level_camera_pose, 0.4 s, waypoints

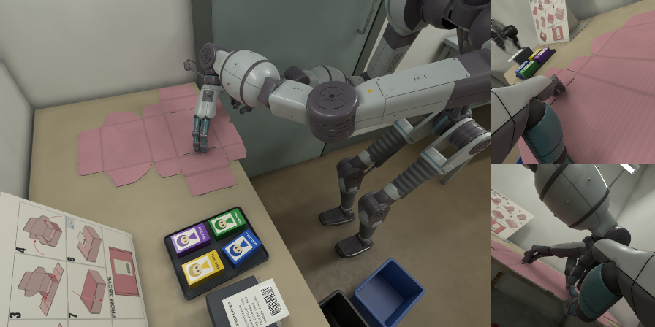R 22 635 846, -70 64 -31, -59 -77 -27, 26, tips 21 35 153, 30 81 154, 6 81 154. L -100 676 741, -1 100 -1, 8 1 100, 119, tips 22 45 130, 30 -160 131, 6 -161 131. Base. Camera 1474, 5 75 66, 100 -7 0
R505659462430564469441423473026t500500500i500500500m500500500 L475669435499600499508501600119t500500500i500500500m500500500 B500500500

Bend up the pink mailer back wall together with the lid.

R505659461430564469441424473026t500499500 L475670436499600499506501600119t502498501m498505503
